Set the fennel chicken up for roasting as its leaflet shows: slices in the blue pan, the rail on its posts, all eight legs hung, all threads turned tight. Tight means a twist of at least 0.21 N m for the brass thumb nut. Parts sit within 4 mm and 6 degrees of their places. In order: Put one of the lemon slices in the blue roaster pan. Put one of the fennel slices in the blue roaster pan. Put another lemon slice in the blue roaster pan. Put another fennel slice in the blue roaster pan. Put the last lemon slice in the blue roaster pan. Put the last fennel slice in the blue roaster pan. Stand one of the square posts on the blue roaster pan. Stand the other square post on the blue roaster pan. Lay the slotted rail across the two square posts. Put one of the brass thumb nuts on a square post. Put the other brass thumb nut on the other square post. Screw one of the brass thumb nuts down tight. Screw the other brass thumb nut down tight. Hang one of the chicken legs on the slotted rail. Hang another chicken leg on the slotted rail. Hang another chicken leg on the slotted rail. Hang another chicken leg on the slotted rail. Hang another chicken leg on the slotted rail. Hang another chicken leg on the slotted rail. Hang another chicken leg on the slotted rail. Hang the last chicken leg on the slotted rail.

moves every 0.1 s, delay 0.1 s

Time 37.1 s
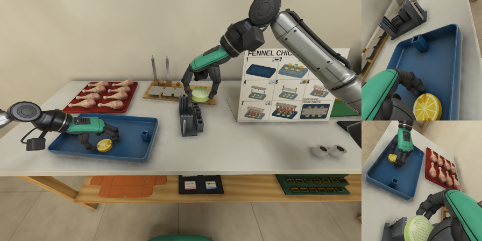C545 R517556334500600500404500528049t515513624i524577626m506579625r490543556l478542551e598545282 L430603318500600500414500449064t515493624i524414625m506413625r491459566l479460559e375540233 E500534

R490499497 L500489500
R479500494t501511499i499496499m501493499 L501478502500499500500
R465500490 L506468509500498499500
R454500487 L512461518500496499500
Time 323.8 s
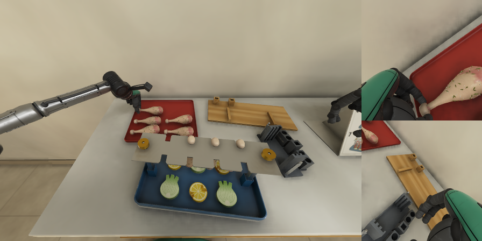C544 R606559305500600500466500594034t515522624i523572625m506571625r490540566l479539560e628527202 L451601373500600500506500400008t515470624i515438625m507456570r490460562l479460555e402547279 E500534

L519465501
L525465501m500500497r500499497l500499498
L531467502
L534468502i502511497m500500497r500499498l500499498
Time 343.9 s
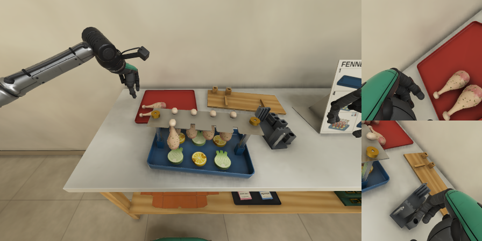C544 R606559305500600500466500594034t515522624i523572625m506571625r490540566l479539560e628527202 L455575365500600499503499400022t515479624i515427626m506457574r490459566l479461559e400541278 E500534

L496539506501489500500e505512502
L497525503501493500500
L499511501
hold
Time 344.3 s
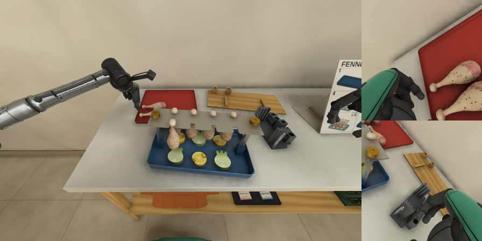C544 R606559305500600500466500594034t515522624i523572625m506571625r490540566l479539560e628527202 L453591368500600500519500402022t515479624i515427626m506457574r490459566l479461559e402546278 E500534

hold
hold
L500509500500503500500
L500518500499505500500
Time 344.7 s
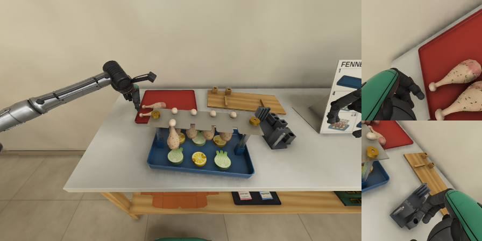C544 R606559305500600500466500594034t515522624i523572625m506571625r490540566l479539560e628527202 L453592368500600501520501402022t515479624i515427626m506457574r490459566l479461559e402547279 E500534

L500527499499507501500
L501528499500508500500t500497500i500504500
L501524499501506500500t500495500i500507500
L500516500
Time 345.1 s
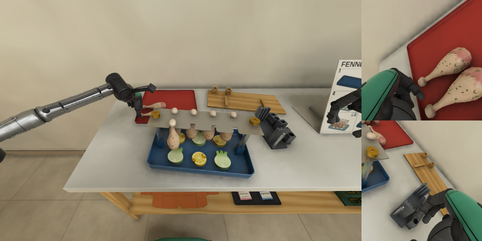C544 R606559305500600500466500594034t515522624i523572625m506571625r490540566l479539560e628527202 L453602368500600499511499401022t515479624i515427626m506457574r490459566l479461559e401550277 E500534

L500508500t500496500i500507500
L500502500500500500500t500496500i500507500
Lt500496500i501507500
Lt500496500i501507499
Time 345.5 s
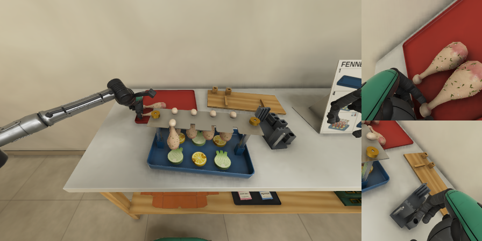C544 R606559305500600500466500594034t515522624i523572625m506571625r490540566l479539560e628527202 L453606368500600500509500400012t515473624i515436626m506457574r490459566l479461559e401552277 E500534

Lt500498499i501505498
Lt500493498i501508497m500500499r500500498l500499499
Lt501488497i502511496m500500497r500500497l501500497
Lt501487497
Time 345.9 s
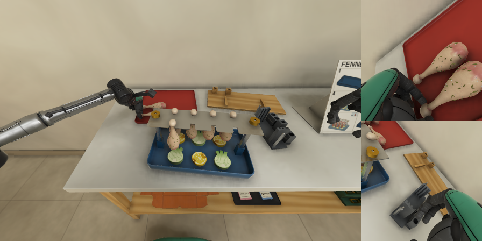C544 R606559305500600500466500594034t515522624i523572625m506571625r490540566l479539560e628527202 L453606368500600500509500400010t515472624i516439625m506456574r490459565l479461559e401552277 E500534

Li502511497m500500497r500500497l501499497
Lt501489497m500500497r500500497l501499497
L500498500m500500497
L502490500i501512496m500500497r500500497l500500498
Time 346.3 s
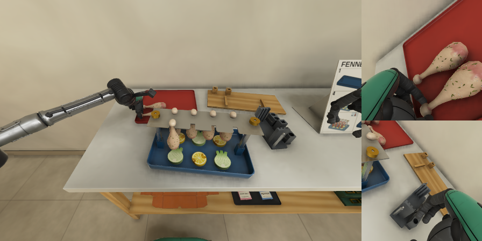C544 R606559305500600500466500594034t515522624i523572625m506571625r490540566l479539560e628527202 L453606368500600500509500400008t516471624i516439626m506456570r490459561l479460555e401552277 E500534

L505480500
L508471500m500500497r500499497l500500498e502488505
L512467500e504486507
L518465502e509486510
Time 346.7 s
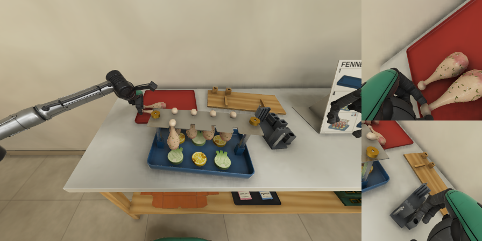C544 R606559305500600500466500594034t515522624i523572625m506571625r490540566l479539560e628527202 L456597368500600500509500400008t515471624i516440625m507456566r490459558l479460553e402550278 E500534

L525465502m500500497r500499498l500499499
L531467503
L534469502
L532466502
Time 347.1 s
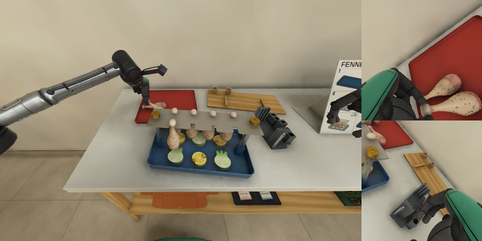C544 R606559305500600500466500594034t515522624i523572625m506571625r490540566l479539560e628527202 L464586369500600500509500400008t515471624i516440625m507456563r490458557l479459551e407545283 E500534

L526460501500501500500i502511497m500499500r499499499l500499499
L520454494500503499500e511479508
L515451487500505499500
L513450480500508500500
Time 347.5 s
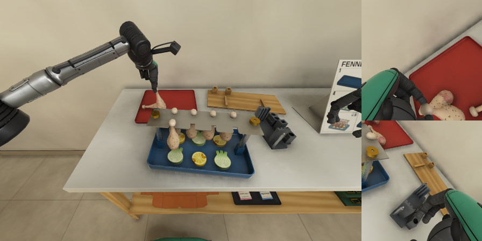C544 R606559305500600500466500594034t515522624i523572625m506571625r490540566l479539560e628527202 L476567368500600500506500400009t515471624i516439626m507455563r490457556l478458550e414538288 E500534

L512450476499510500500
L513450473499510500500
L514451472500510500500
L516455469500511500500e501479498
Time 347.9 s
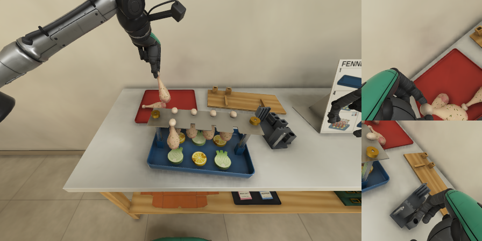C544 R606558305500600500466500594034t515522624i523572625m506571625r490540566l479539560e628527202 L482547358500600500494500400009t515471624i516439626m507455563r489457556l478458550e414530288 E500534

L517460464500512500500
L520469459499512500500
L522479454499511500500
L525488452499511500500
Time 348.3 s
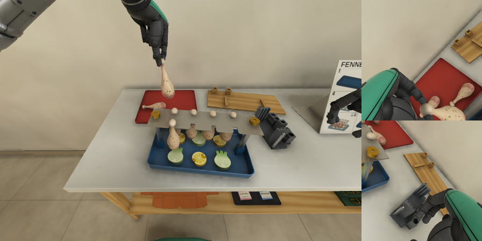C544 R606559305500600500466500594034t515522624i523572625m506571625r490540566l479539560e628527202 L489532343500600500477500403009t515471624i516439626m507455563r489457556l478458550e415524287 E500534

L525494450500511500500
L526499449499510500500e503496501
L526501449499510500500
L526506450499511500500
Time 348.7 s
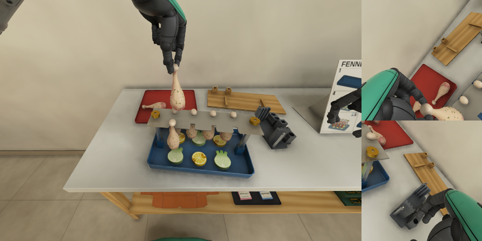C544 R606559305500600500466500594034t515522624i523572625m506571625r490540566l479539560e628527202 L499530323500600501463500407009t515471624i516439626m507455563r489457556l478458550e415522287 E500534

L524512452499512500500
L520527461499512499500
L514540472499513499500
L508550485499512500500
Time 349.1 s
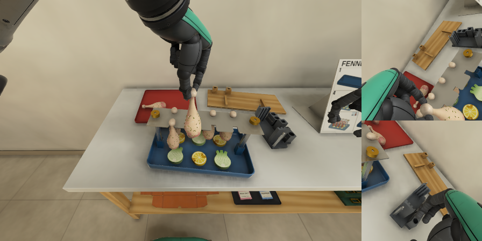C544 R606558305500600500466500594034t515522624i523572625m506571625r490540566l479539560e628527202 L509537305500600501448500414009t515471624i516439626m507455563r489457556l478458550e418523289 E500534

L503553494499511500500e486529495
L501552500500510500500e484528493
L500547502500508500500e487526493
L501533509500505500500e493519496
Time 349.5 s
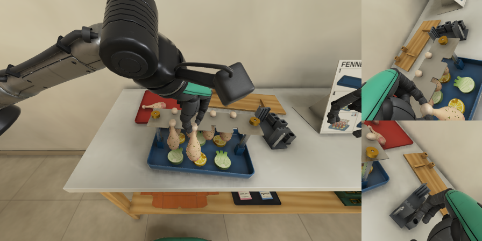C544 R606559305500600500466500594034t515522624i523572625m506571625r490540566l479539560e628527202 L510559302499600500435500424009t515471624i516439626m507455563r489457556l478458550e413535287 E500534

L501516516500502499500t502489497i501511496
L501505512
hold
L500499500500500500500
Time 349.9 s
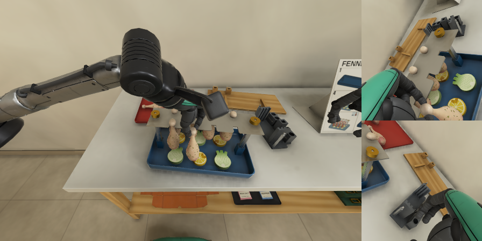C544 R606558305500600500466500594034t515522624i523572625m506571625r490540566l479539560e628527202 L510565307500600500433500426009t516471624i515440625m507455563r489457556l478458550e411540286 E500534

hold
L500499501
L500499505
L501499508500499500500
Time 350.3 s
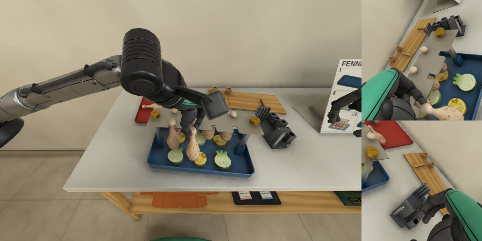C544 R606558305500600500466500594034t515522624i523572625m506571625r490540566l479539560e628527202 L510565307500600500433500426009t516471624i515440625m507455563r489457556l478458550e411540286 E500534

L502499511
L502499512
L501500513
L501500512
